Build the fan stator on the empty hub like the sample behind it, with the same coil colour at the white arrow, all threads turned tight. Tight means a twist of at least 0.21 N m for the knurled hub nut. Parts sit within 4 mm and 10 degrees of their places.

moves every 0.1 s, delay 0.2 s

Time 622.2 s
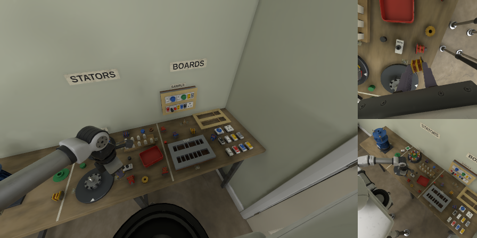C543 R434631308501600500576499436024e412555222

R467509490500493501500
R481510495500496500500
R492509497
hold
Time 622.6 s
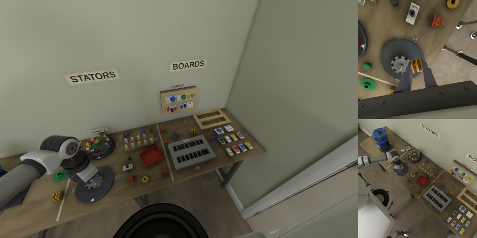C543 R414635301500600500586500448024e414558213

R499501500
hold
hold
R500506499
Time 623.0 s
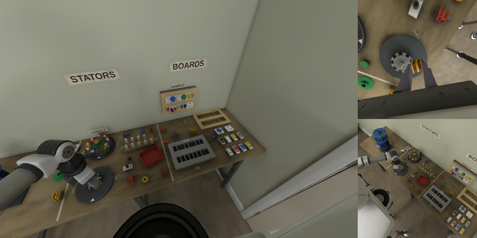C543 R412636301500600500586500449024e414558212

R500513498500500501500
R500519499
R501522500
R501521500e497514500
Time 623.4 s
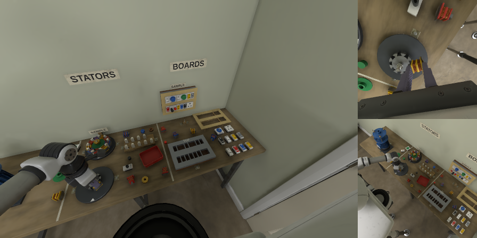C543 R412640300500600500586500449024e414559212

R500516500
R500508500
R500502500
hold
